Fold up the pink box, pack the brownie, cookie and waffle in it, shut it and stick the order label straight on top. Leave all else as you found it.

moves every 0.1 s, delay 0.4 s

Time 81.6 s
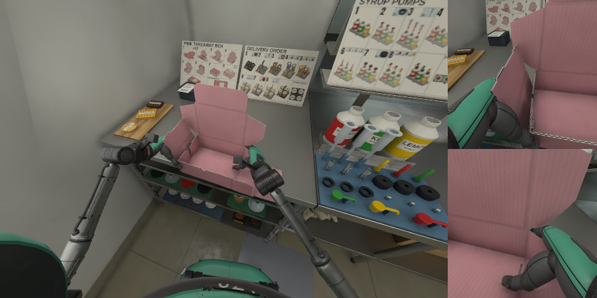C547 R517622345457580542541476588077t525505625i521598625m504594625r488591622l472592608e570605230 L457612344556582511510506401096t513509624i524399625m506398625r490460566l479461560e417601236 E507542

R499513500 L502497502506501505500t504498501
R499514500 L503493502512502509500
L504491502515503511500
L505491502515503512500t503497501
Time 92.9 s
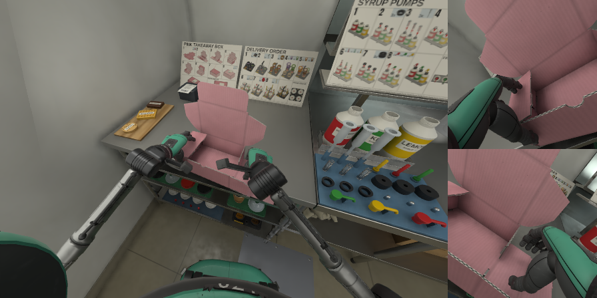C547 R521608327491597524528479594060t515509624i521584625m504585625r488585622l472587609e575603236 L463610346506593537474537411093t514501625i524393623m506394623r490458559l479460553e409596239 E507542

hold
hold
hold
Rt500498501i500503501m500501501r500499500
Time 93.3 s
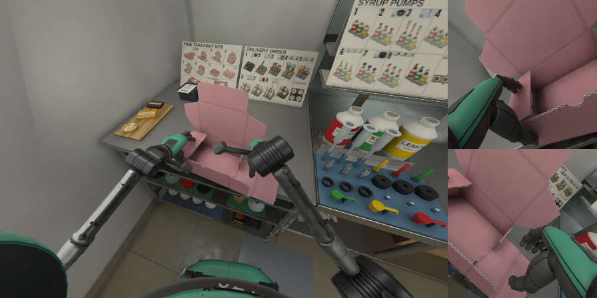C547 R523599322501600507523493597060t515509624i521584625m504585625r488585622l472587609e571601248 L463610346507593537474537411093t514501625i524393623m506394623r490458559l479460553e409596239 E507542

Rt500491501i501509501m500507501r500484495l501494501
Rt500484500i502517500m501514501r501462478l504471495
Rt501483498i502516498m502518499r502461459l507453473
Rt501488498i501510499m502514499r503475457l505463454
Ri500505499m501508499r502492472l503484461
Rl500499480
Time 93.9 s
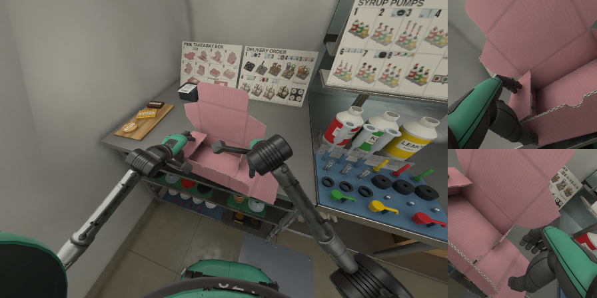C547 R523599322502600507523493597067t515506625i522588626m504587626r488580621l473585609e570600248 L463610346506593537474537411093t514501625i524393623m506394623r490458559l479460553e409596239 E507542

Ri500501500l500502494
R500502500t500502501i500494501m500497500r500501495l500501496
R494503485498499501500t499508501i500488501m500491500
R488503468497498501500t499512501i500487500m500488500
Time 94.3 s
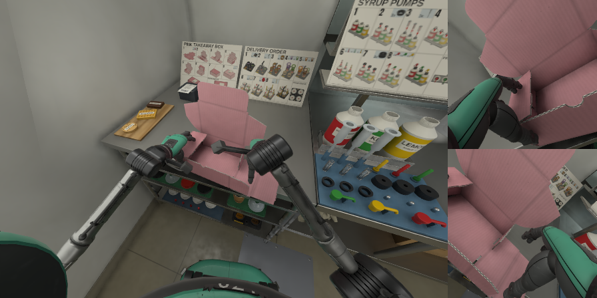C547 R523599322502600507523493597096t515488623i524605624m506605625r490540573l479537567e570600248 L463610346506593537474537411093t514501625i524393623m506394623r490458559l479460553e409596239 E507542

R484503459496498501500t500513501i500488500m500488500
R484504459496498501500i500495500m500488500e495505488
R484507464498499501500i500494500m500495500
R486511470500501501500t500503498m500495500
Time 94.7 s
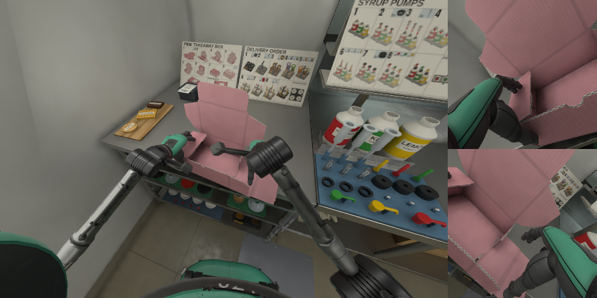C547 R522599319501600506522494597096t515490624i523599626m506602625r490540567l479539560e570601247 L463610345507593537474537411093t514501625i524393623m506394623r490458559l479460553e409596239 E507542

R488516479504504501500t500499500i500498500
R491522488508507502500t500515500i500491500m500489499r500500498l500501498e501504475
R493526496511509503500t500503500i500499500m500498500r499500500l500501500e501504468
R495528502513509503500l500500501e504502472
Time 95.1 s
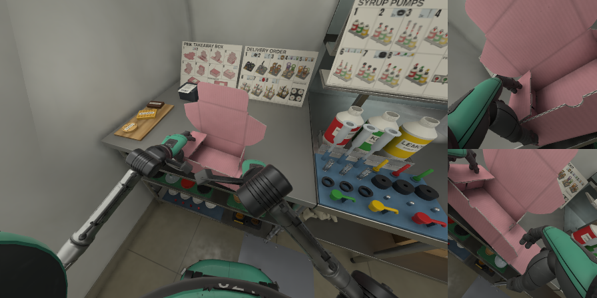C547 R515600301500600503520497598069t515504625i523588625m506588625r491541566l479539560e569603240 L463610346507593537474537411093t514501625i524393623m506394623r490458559l479460553e409596239 E507542

R497529506515507503500t500497499r500500501
R500529508516505502500
R502527511516504502500
R504525514514502502500
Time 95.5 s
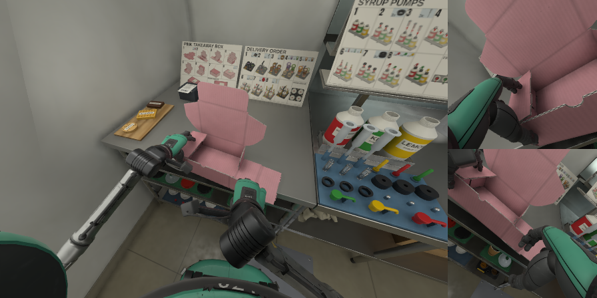C547 R510608294498599515529486595053t515512625i523580625m506580625r490541565l479540558e571605229 L463610345507593537474537411093t514501625i524393623m506394623r490458559l479460553e409596239 E507542

R509517519508498503500
R513507524502495504500
R512500525496492505500e519492513
R510498524493490506500m500501500
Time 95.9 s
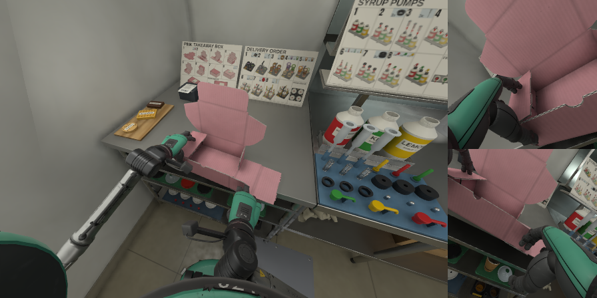C547 R509619297497593538538466586060t515509624i523584625m506584625r490541566l479539560e577604222 L463610346506593537474537411093t514501625i524393623m506394623r490458559l479460553e409596239 E507542

R507496522490488507500
R504495520488488507500
R501493519488488506500i501503500
R499493518487487504500
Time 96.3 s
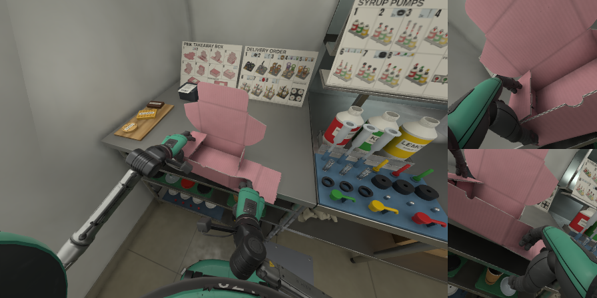C547 R513623305490590542534463586059t515509624i523584625m506583625r490541566l479539560e586601224 L463611346506593537474537411093t514501625i524392623m506394623r490458559l479460553e409596239 E507542

R497493517487487503500i501504500
R497494516488488502500
R498497511492492502500i501504500
R499500505
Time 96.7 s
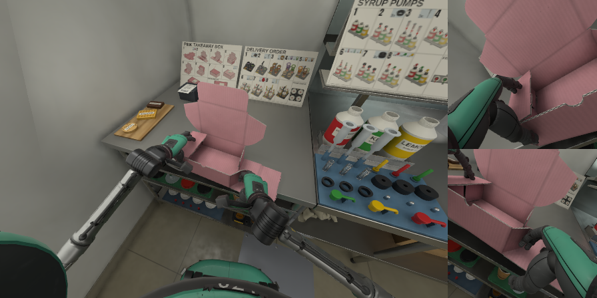C547 R514620312475594525521480596059t515509624i523582625m506584625r490541566l479539560e592597231 L463611346506593537475537411093t514501625i524392623m506394623r490458559l479460553e409596239 E507542

hold
hold
hold
Ri501500500
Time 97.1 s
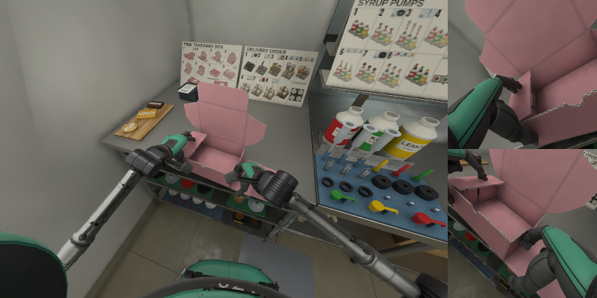C547 R512617316469595505506497600060t515509624i524585625m506584625r490541566l479539560e593594240 L463611346507593537475537411093t514501625i524392623m506394623r490458559l479460553e409596239 E507542

hold
Ri501500501
Ri500499501
hold
R500502502
hold
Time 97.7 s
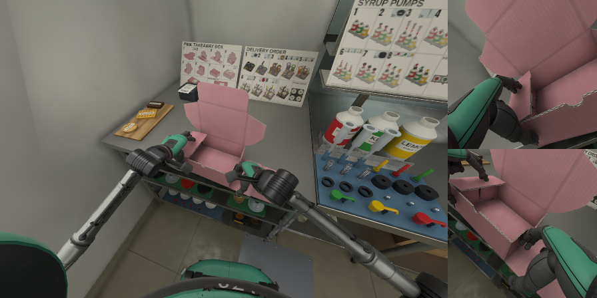C547 R512617316469595505506497600061t515509624i524586625m506584625r490541566l479539560e593594240 L463611346507593537475537411093t514501625i524392623m506394623r490458559l479460553e409596239 E507542

R498501505499498499500t500506500i500497499m500494500
R493500510497494497500t500512500i500492499m500489500
R489499513495492495500t500512500i500490499m500488500
R487498511494493494500t500511500i500488500m500490500 L500519501
